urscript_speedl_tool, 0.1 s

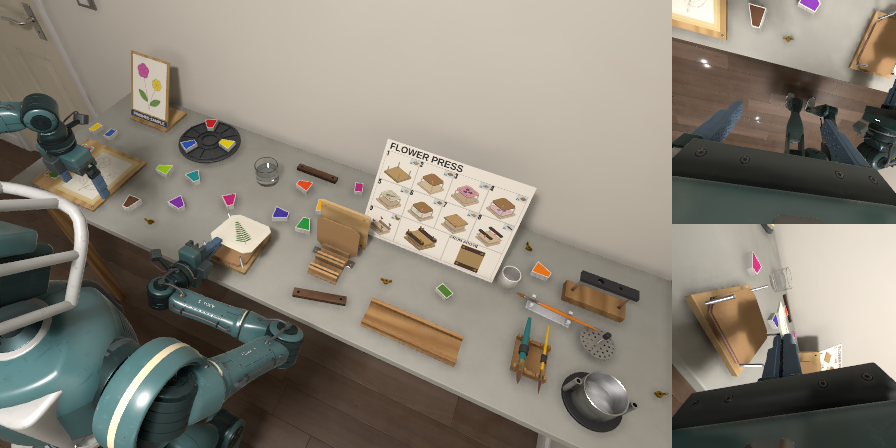R -279 920 654, 41 25 88, 11 -97 23, 2. L -573 756 700, 0 100 0, 91 0 -42, 110. Base. Camera 1046, 3 78 62, 100 -4 0

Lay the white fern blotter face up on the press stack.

speedl(in_tool([0.098, -0.020, 0.020, 0.00, 0.00, 0.00]), a=5) # right
rq_move(253) # right
speedl(in_tool([0.000, 0.000, 0.000, 0.00, 0.00, 0.00]), a=5) # left
rq_move(0) # left
set_base([0.000, 0.000, 0.00])
